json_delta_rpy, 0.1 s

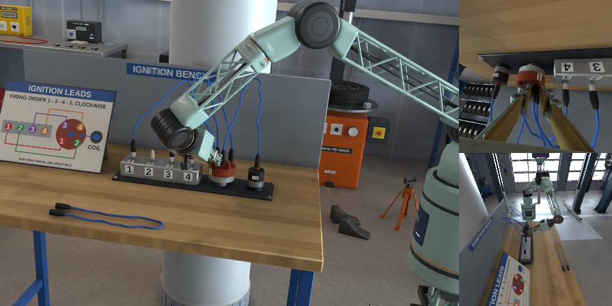R 855 44 115, -22 -82 -53, 97 -26 0, 24. Base. Camera 604 1558 692, 12 -93 -34, -99 -15 7

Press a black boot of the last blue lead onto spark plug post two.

{"arm": {"position": {"x": 0.8, "y": 3.5, "z": 2.2}, "grip": 0.18}}
